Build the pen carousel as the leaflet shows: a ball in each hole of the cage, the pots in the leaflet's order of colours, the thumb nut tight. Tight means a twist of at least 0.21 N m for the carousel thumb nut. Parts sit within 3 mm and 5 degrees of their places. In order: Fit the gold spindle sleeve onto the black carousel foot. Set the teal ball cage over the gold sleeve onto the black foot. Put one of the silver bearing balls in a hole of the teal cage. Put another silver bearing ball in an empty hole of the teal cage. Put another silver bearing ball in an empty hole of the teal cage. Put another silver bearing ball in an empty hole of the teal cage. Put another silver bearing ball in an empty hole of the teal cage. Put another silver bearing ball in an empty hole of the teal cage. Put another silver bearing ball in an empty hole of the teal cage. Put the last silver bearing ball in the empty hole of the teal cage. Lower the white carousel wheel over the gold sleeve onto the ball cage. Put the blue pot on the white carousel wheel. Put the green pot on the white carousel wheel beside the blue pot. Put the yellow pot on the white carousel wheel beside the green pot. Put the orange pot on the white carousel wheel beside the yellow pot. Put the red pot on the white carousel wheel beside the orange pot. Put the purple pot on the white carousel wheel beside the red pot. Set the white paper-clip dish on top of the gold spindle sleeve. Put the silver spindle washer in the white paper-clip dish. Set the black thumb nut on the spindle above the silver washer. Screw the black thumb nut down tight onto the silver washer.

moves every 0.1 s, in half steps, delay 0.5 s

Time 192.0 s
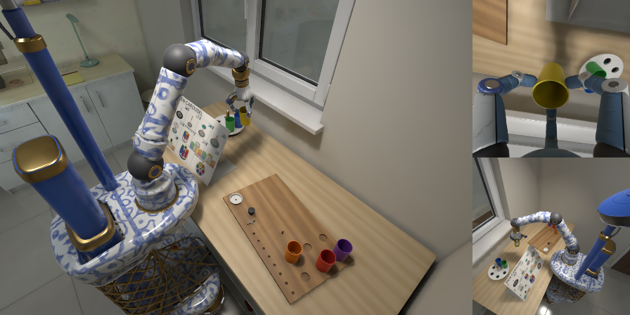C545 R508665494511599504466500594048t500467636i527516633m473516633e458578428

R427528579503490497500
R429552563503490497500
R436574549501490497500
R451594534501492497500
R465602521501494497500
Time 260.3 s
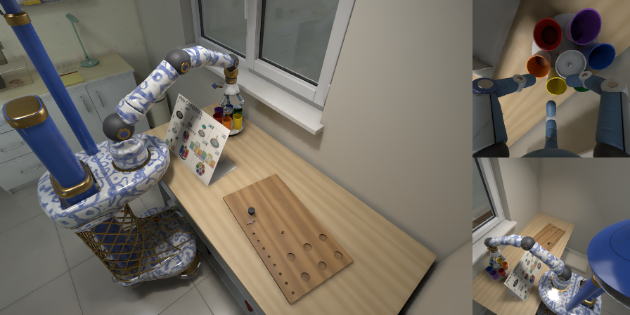C545 R495690533497600497574505568044t500469635i526515634m474515634e444598478

R531520394499526498500t500504499i496498498m503498498
R531520394499526498500t500501500i499500500m501500500
R529520393499526498500t500501499i498499499m503499499
R527520393500526500500t500503499i495497498m505497498
R525520390499526498500t500501500i501501500m499500500
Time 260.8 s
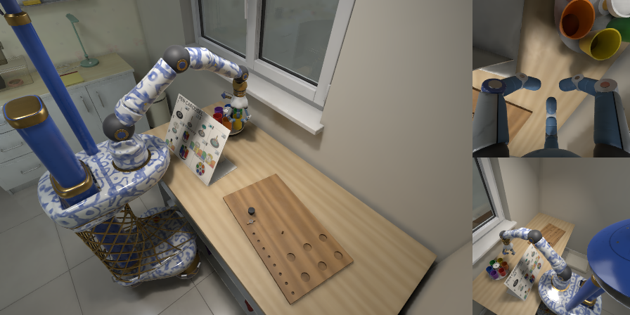C545 R505693505497600498589504545029t500476633i519510633m482511633e447592465

R523520390499526498500i502501501
R519520390499526498500
R516520389500526500500m498501501
R514520390500526500500
R513520391499526498500
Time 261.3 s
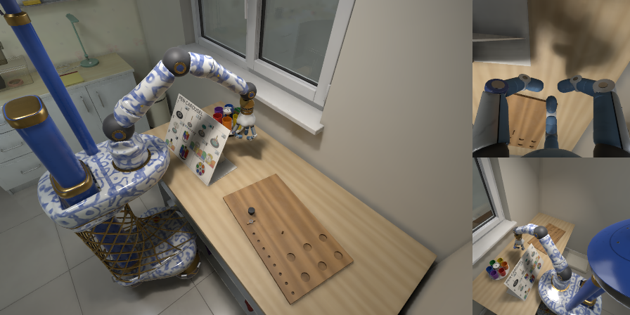C545 R513699476497600498597503522021t500479632i515509631m485509631e450591454

R507520388499526498500
R505518387499526498500
R501520389501526497500
R499520390501526497500
R497520389499526498500
